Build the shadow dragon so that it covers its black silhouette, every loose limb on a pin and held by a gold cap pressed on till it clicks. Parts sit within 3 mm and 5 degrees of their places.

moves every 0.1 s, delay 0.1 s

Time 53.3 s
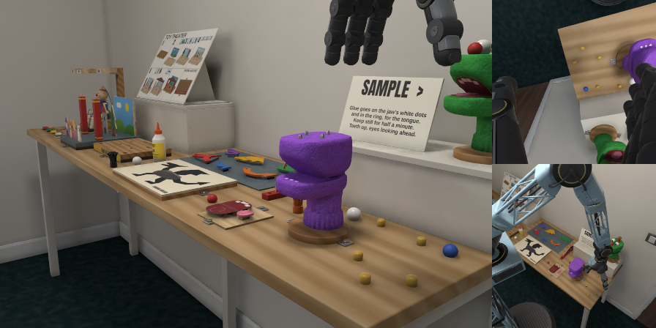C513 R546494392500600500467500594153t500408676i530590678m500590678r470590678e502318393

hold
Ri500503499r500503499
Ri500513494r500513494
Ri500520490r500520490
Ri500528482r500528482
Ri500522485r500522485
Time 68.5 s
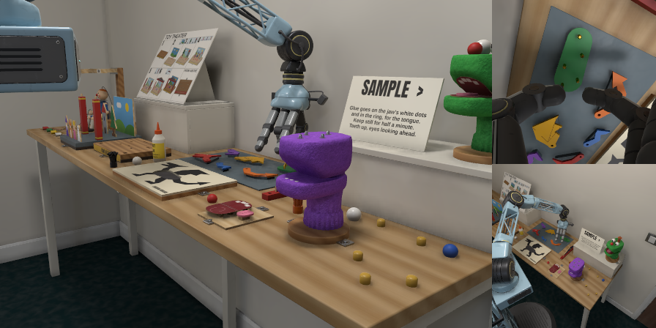C513 R534558565497600495444495417021t500477658i530620661m500521660r470620661e440433534

R502512501i500503497r500503497
Ri500503497r500503497
Ri500506494r500503497
Rr500503497
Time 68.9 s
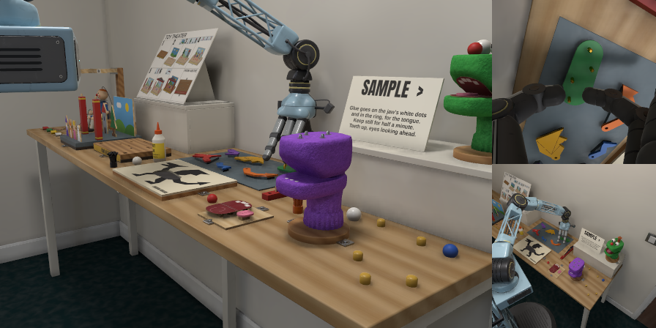C513 R537563565498600496444495417021t500477658i530617663m500521660r470617663e444437534

R500500500
R500504500r500505496
R500509499500499500500r500506495
R500513499
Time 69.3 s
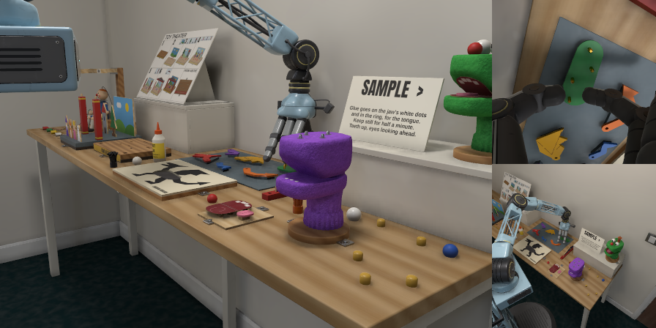C513 R537564565498600496444496417021t500477658i530619662m500521660r470616665e444437534

R500514500r500505496
R499512500r500505496
R499508499t500502500m500498500r500506495
R500504499t500505500m500495500
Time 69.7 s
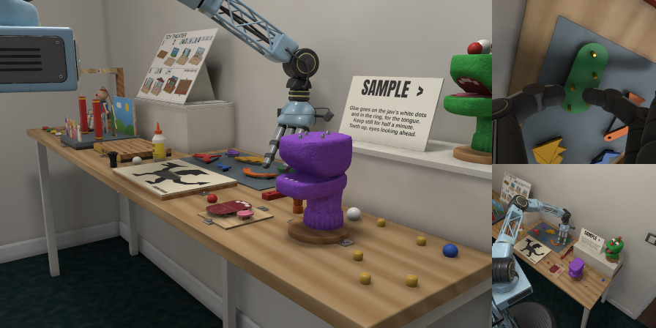C513 R537570565498600496445495416021t500477658i530619662m500521660r470622660e445441535

hold
Rt500504500m500495500
Rt500504500m500495500
Rm500495500
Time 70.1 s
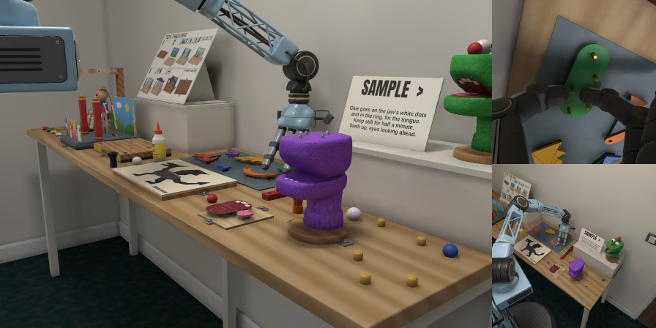C513 R537570565498600496445496416012t500481658i530619662m500516660r470625657e445441535

R500500500t500504500m500495500
Rt500504500m500495500
Rt500504500m500495500
Rt500504500
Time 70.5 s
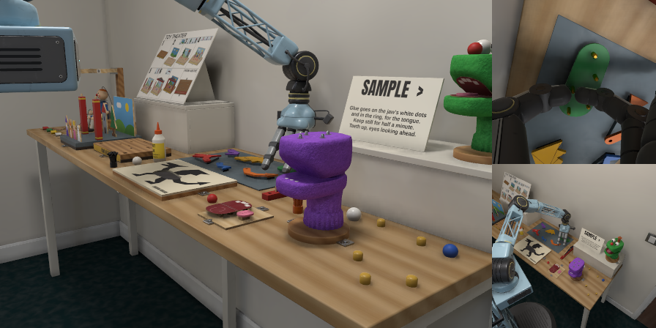C513 R537570565498600496445496416003t500485658i530619662m500510660r470625657e445441535

Rt500500499m500499499
Rt500501498i500504496m500497498r500498502
Ri500501499r500495504
Rt500502499i500499501m500496498r500493506
Ri500499501r500494505
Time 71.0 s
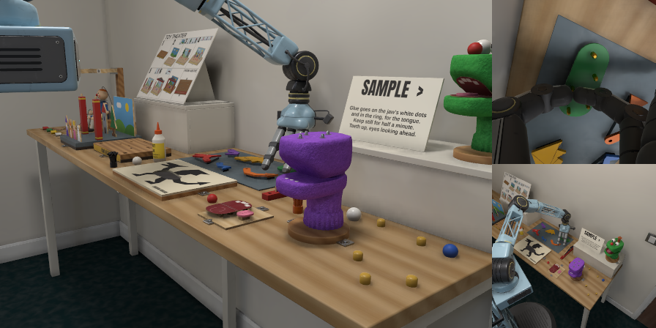C513 R537570565498600496445496416000t500486658i530618663m500508660r470623659e445441535

Rr500493506
R500497500i500499500
R500495500i500499501r500496503
R500492500r500499500e498496500
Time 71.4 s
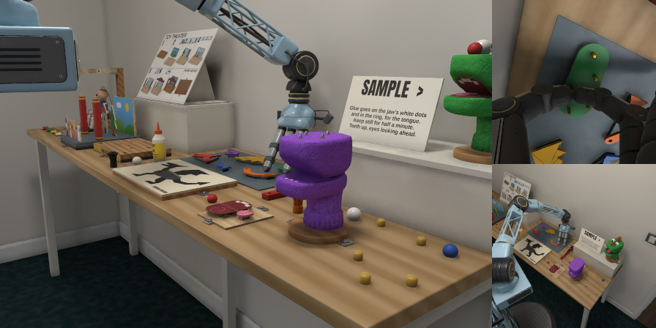C513 R537570565498600496445496416000t500486658i530616665m500508660r470615665e445441535

R500490499i500496502r500501499e497495500
R500489500i500499501r500499500e498495500
R500490500r500496503e499495500
Re500497500
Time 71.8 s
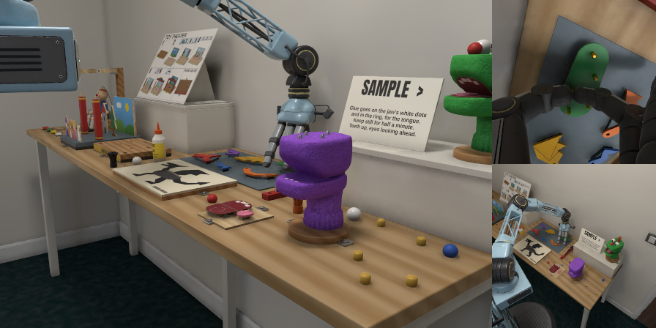C513 R537566565498600496445496416000t500486658i530611668m500508660r470613666e444438535

Rr500495503
Rr500498501
hold
R500498499r500499500
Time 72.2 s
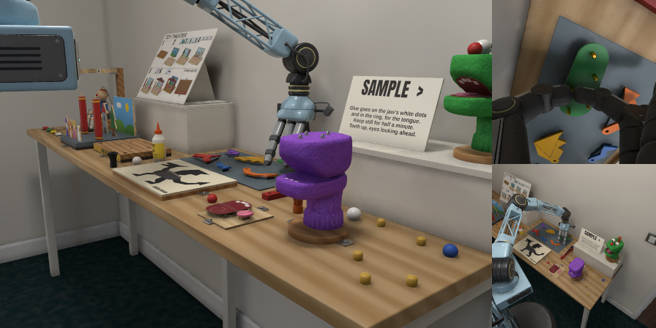C513 R537565565498600496445496416000t500486658i530614666m500508660r470608670e444438535

R500492499
R497485499
R487481498
R474480497500501501500e475479501
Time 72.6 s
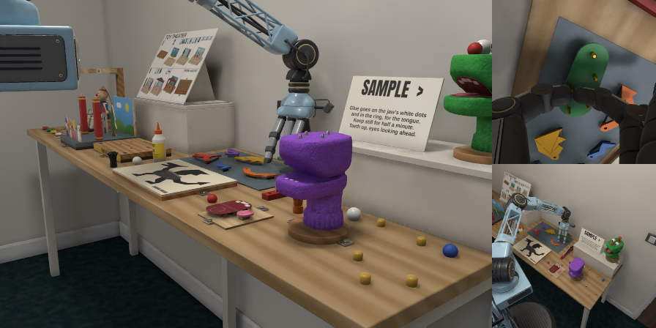C513 R536562565498600496445496416000t500486658i530614666m500508660r470607670e443435534

R459484495500502501500e463477502
R449489493500502500500e456476502
R444494492499503500500e453477500
R443496492499503500500e454479498
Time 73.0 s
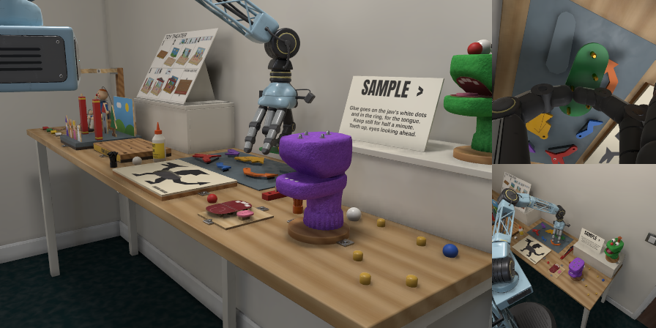C513 R520555563497600497443496418000t500486658i530614666m500508660r470607670e428425535

R444498492499503500500e455482497
R443498492e456483495
R443499492499502501500e457483493
R444500492499503501500e458485492
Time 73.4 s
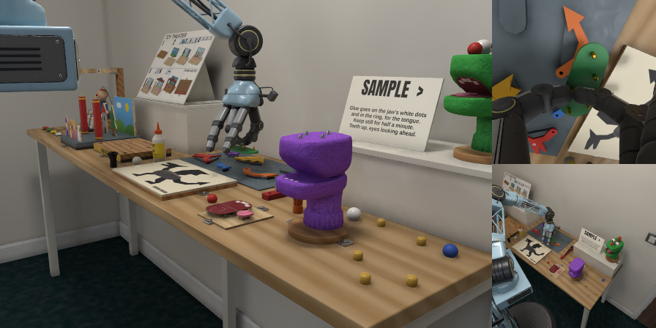C513 R496554559498600497440496420000t500486658i530614666m500508660r470607670e409416533

R444501492499503501500e458487491
R444502492499503500500e459488489
R444504492499503500500e460489488
R445506492500503500500e462492488
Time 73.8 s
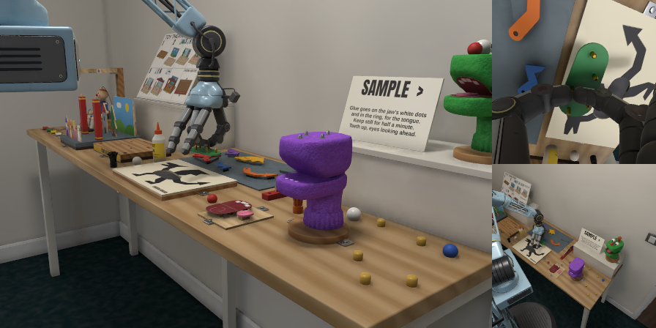C513 R468555556498600497436496423000t500486658i530614666m500508660r470607670e386409528

R452511493500502501500e467497491
R462515494499501501500
R478518497
R490519499
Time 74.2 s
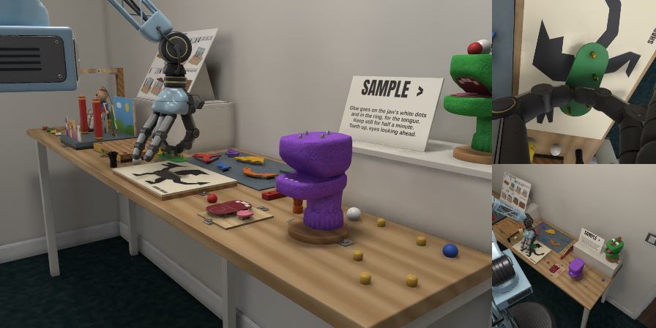C513 R450560553497600496434496425000t500486658i530614666m500508660r470607670e376409525

R497512499
R500504500
hold
hold
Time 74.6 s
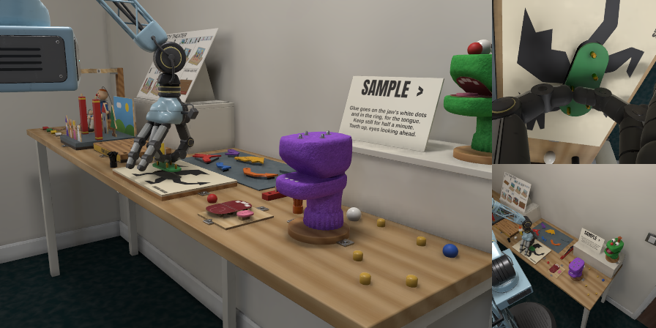C513 R448564553497600496434495425000t500486658i530614666m500508660r470607670e376411526

R500503499500501500500
R500507499500502500500
R500509499
R500509499
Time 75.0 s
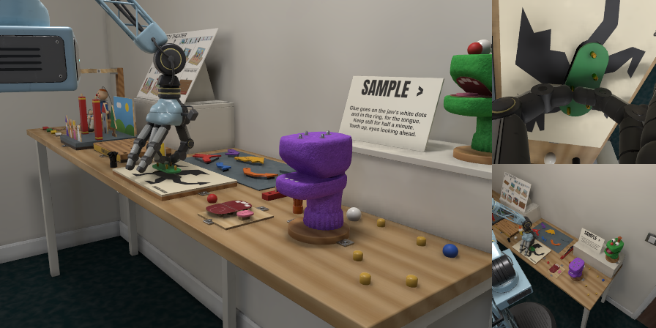C513 R448567553497600496433495426000t500486658i530614666m500508660r470607670e377413527

R501508499e499507503
R501507500
R500505500
R500503500
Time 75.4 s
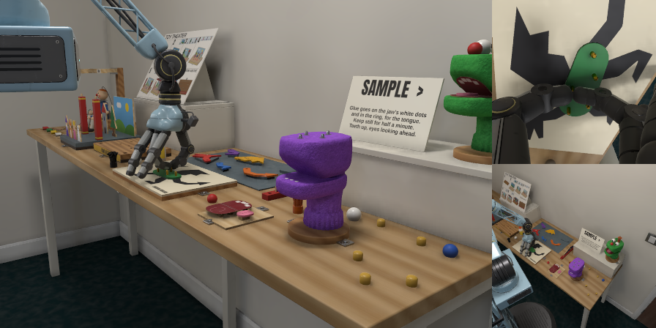C513 R448570553497600496433495426000t500486658i530614666m500508660r470607670e377416529

hold
hold
hold
Rt500501499m500498499
Rt500501500m500499500
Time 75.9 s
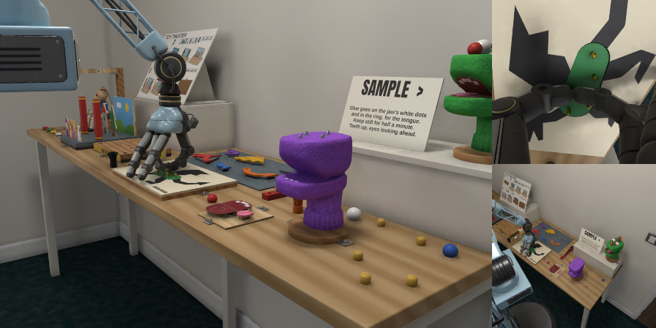C513 R448571553497600496433495426000t500486658i530614666m500508660r470607670e377416529

Rt500499500m500501500
R500499499
Rt500498500m500502500
Rt500496500i500504497m500505500r500507496
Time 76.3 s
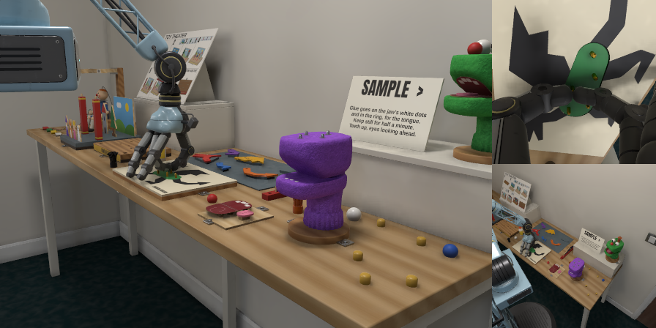C513 R448570553497600496433495426000t500486658i530614666m500509660r470607670e377416529

R500500500t500493500i500507494m500509500r500511493
Ri500506495r500512491
Rt500496500i500505496r500511492
Ri500505496r500508494
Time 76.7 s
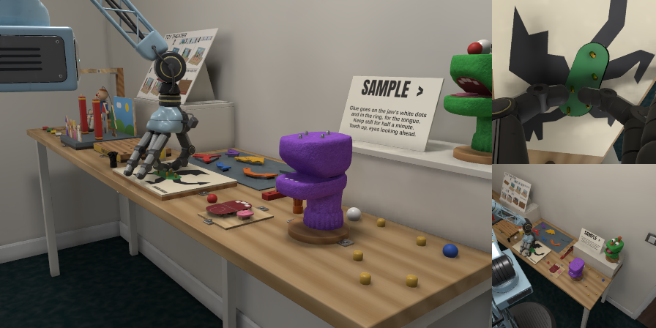C513 R448570553497600496433495426014t500480658i530618663m500517660r470617663e377416529

R500499500i500505496m500501500r500505496
R501492500i500504496
R503485502501499500500i500503497m500501500r500501499
R511481510501495500500t500496500m500505500r500503497
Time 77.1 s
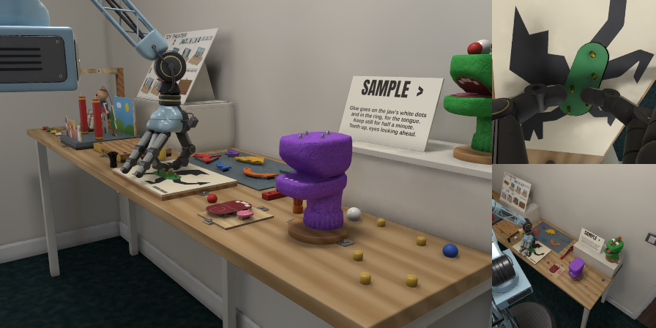C513 R448569553497600496433495426016t500479658i530622659m500518660r470622659e377415528

R521482518500490500500t500493500m500508500e509498502
R532487529500485500500t500489501m500511500e518506507
R539491536500481500500t500488500m500511500e527512511
R544495540501479500500t500488503m500512503r500504496e533515513
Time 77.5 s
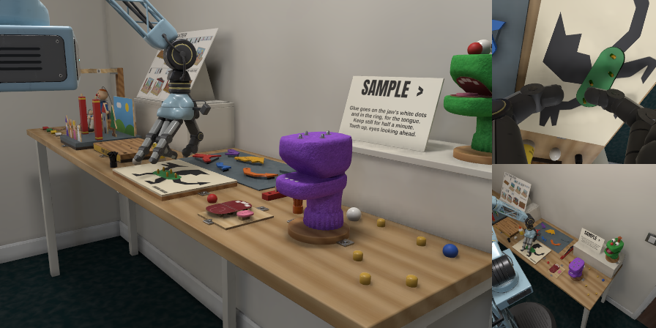C513 R459562563498600496447496416032t500472658i530624657m500527660r470622659e385415530

R545497540501479500500t500491503e536516513
R544499540502479499500m500505503e538518512
R544500540502479499500e539519510
R544501540502479500500e541522509
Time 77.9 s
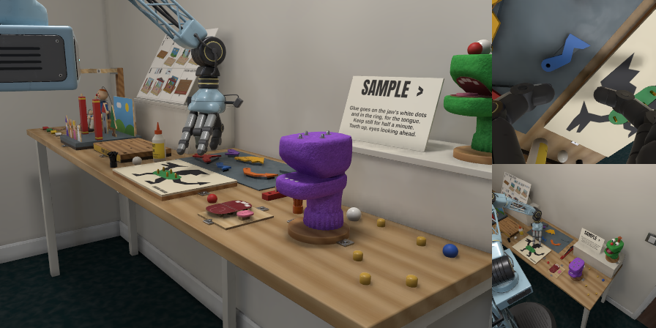C513 R478560580499600496476496403052t500462661i530624657m500537663r470622659e401423535

R543501539502479500500e542523508
R539503535502481500500e539523506
R533505530502484500500
R523510521502489500500
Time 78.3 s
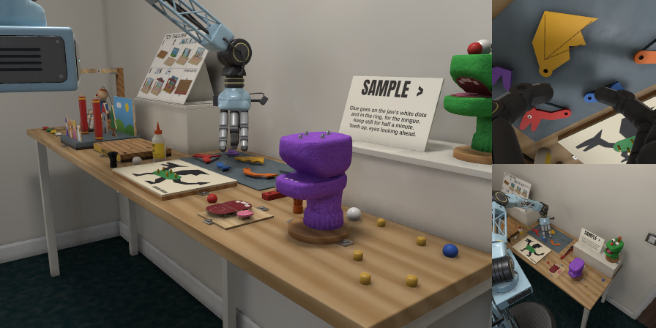C513 R494561594500600496503497400053t500461661i530624657m500537664r470622659e414431538

R513512513502494500500
R505509506
hold
hold
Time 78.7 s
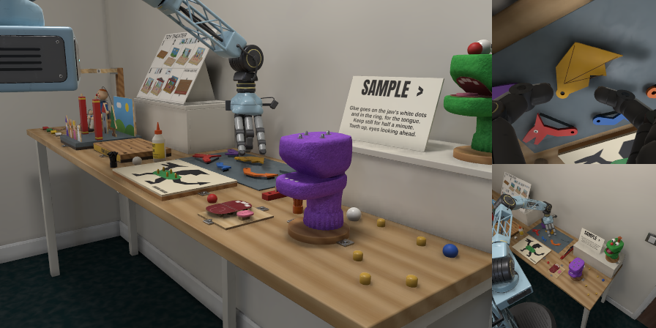C513 R501565601500600498514498401053t500461661i530624657m500537664r470622659e423438539

hold
R500504499
R500509499
R500514499
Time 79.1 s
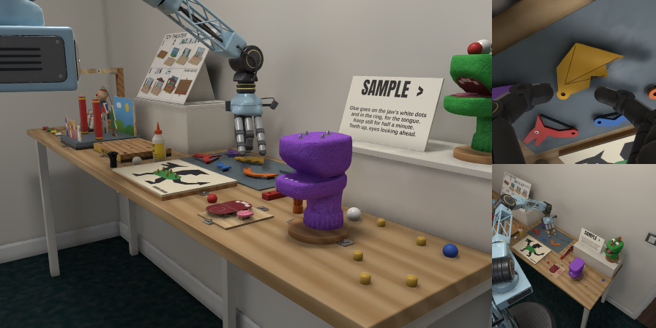C513 R501566601500600498514498401053t500461661i530624657m500537664r470622659e423438539

R500514499
R500512499
R500507499t500503497m500498497r500503498
R500504499t500506496m500495496
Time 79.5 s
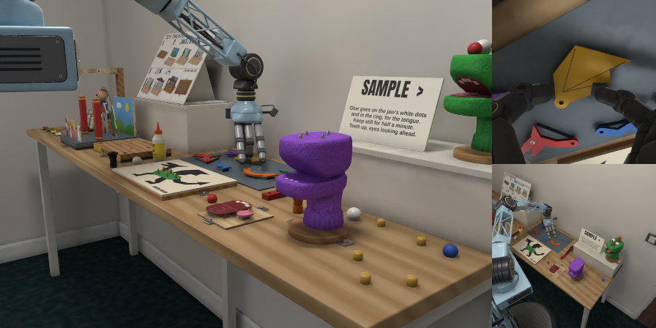C513 R501571600500600498514498401053t500461661i530624657m500537664r470622659e424442539

R500502500m500495497
Rt500503498m500496499
Rm500495500
Rt500497502m500499500
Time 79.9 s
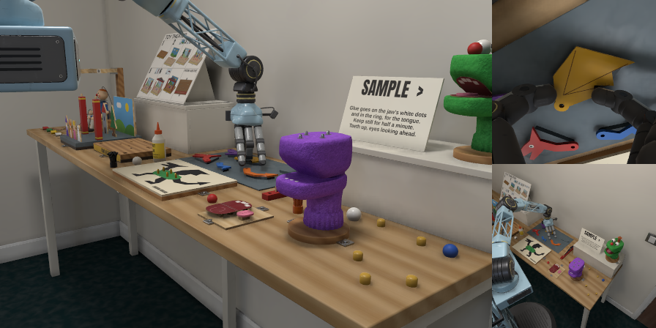C513 R501573600500600498514498401043t500466658i530624657m500532660r470624657e424443539

Ri500497502m500497499r500497502
Rt500499502i500494505r500494505
Rt500501499i500493506m500497499r500494505
Rr500495504
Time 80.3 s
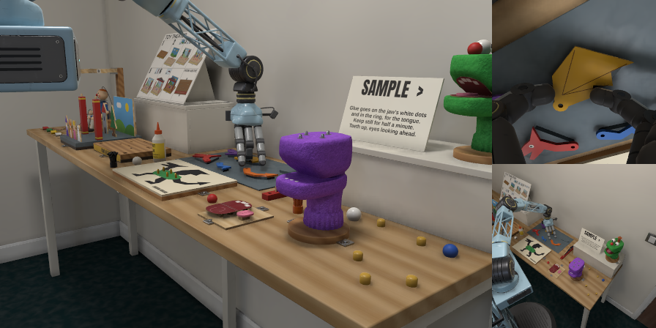C513 R501573600500600498514498401044t500463659i530621660m500530660r470621660e424443539

Ri500494505r500495504
R500499499500499500500i500495504r500494504
R500493499r500495504
R498486498
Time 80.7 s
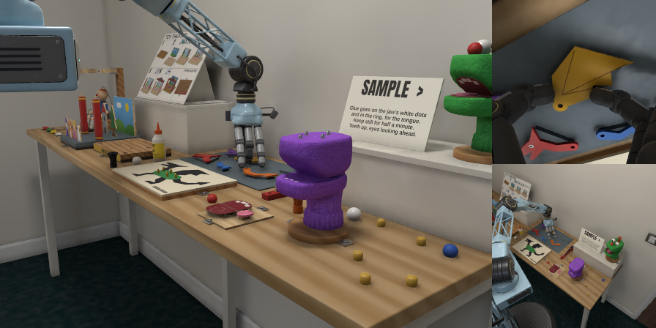C513 R501573600500600498515498401044t500464659i530615665m500530660r470616664e424443539

R491481491500497500500e485481498
R483480483500493500500
R473485473500490500500
R467490465500487500500
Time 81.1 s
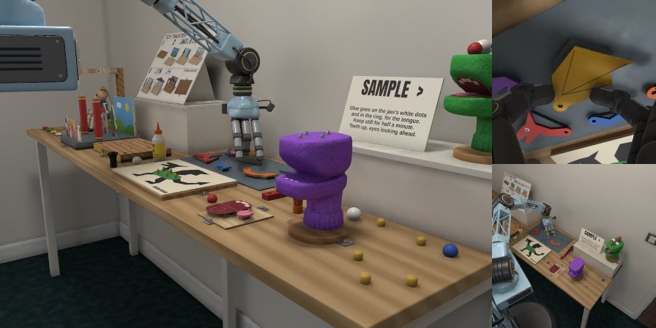C513 R497566597500600499520499402044t500464659i530613666m500530660r470612667e419434538

R463494461499486500500
R462495461499485500500e473466489
R462498461499485500500e475469488
R462499461499486500500e479470487
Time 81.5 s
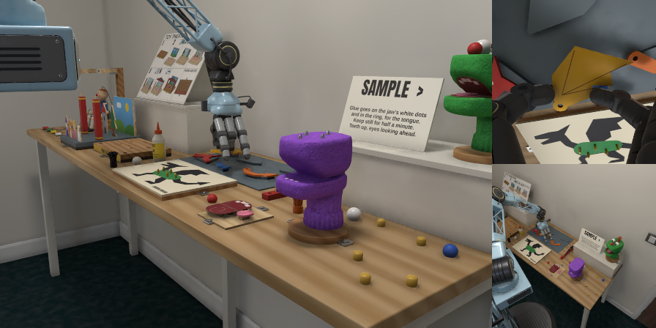C513 R482563581501600499539499408044t500464659i530613666m500530660r470612667e408418534

R462500461499486500500e483471486
R463501462499486500500e487473486
R466502465499487500500e490478488
R472504470499489500500e494484491
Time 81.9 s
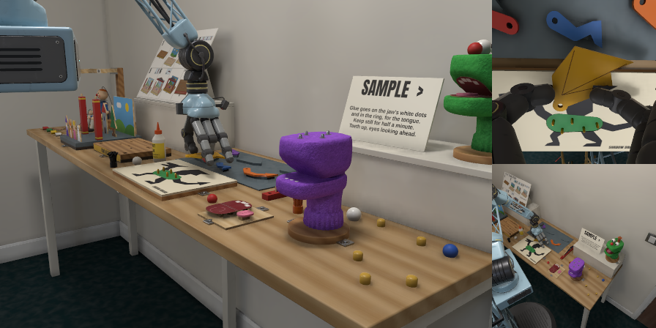C513 R464563562501600500560499420044t500464659i530613666m500530660r470612667e400402526

R480508479499492501500e498493496
R489511488499495501500e501501501
R495508495e501503502
hold
